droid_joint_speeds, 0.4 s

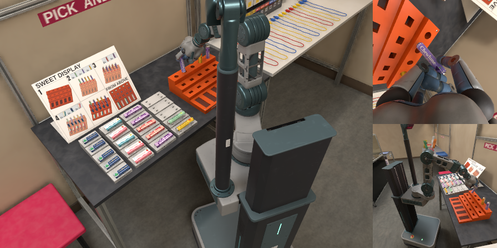R joints 22 -30 -3 124 -16 21 0, 633 86 1035, 54 34 -77, 76 20 62, 0, tips 0 23 126, 19 0 162, 0 -18 94, -15 0 160. Torso joints 575. Base. Camera -615 425 1875, 68 -18 -71, -31 -95 -6

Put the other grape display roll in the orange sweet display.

[0.12, 0.01, 0.18, -0.03, -0.15, -0.28, -0.43, 1.00, 0.000, 0.000, 0.000, 0.000, 0.000, 0.000, 0.000, 0.000, 0.000, 0.000, 0.000, 0.000, 0.000, 0.000, 0.000, 0.000]
